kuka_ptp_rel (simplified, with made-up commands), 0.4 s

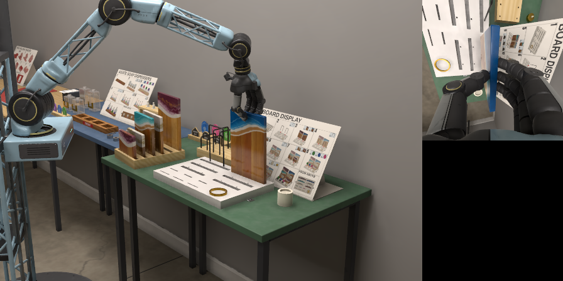R joints 11 39 5 74 11 60 -45, 882 -54 299, 15 20 -97, 82 52 24, 10, tips 0 -18 176, 30 15 178, 0 15 177, -30 15 178. Torso joints 526. Base. Camera 505 -2070 812, 11 95 -29, 99 -12 0

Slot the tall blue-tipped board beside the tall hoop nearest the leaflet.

PTP_REL {A1 0.01, A2 0.79, A3 0.06, A4 -0.13, A5 0.12, A6 -0.14, A7 0.15}
GRIP(0.0)
